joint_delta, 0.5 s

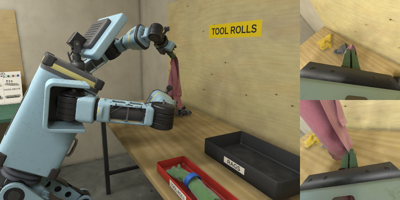R joints 111 21 -88 97 23 -50 69, 657 44 128, 78 47 -42, 51 -86 -1, 2. L joints 154 4 -96 62 68 -99 68, 667 93 416, 67 42 -61, 40 -90 -18, 2. Torso joints 349. Base. Camera 11 -1136 501, 37 90 -24, 92 -39 -2

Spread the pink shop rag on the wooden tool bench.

R500500500500500500499498 L500500500500500500500499 B500500500
